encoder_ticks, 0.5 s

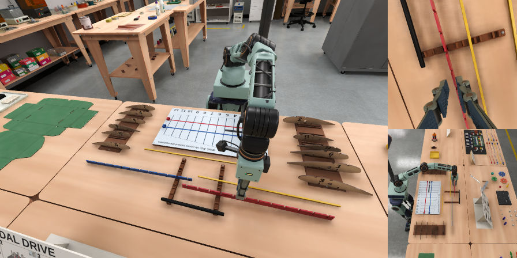R joints -19 62 -30 43 25 76 90, 718 90 63, 6 -4 -100, -100 1 -6, 18. Torso joints 411. Base. Camera 1022 50 611, -70 -23 -68, -24 97 -7
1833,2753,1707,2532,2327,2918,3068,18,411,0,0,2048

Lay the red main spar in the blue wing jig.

1829,2763,1717,2579,2334,2862,3057,0,411,0,0,2048
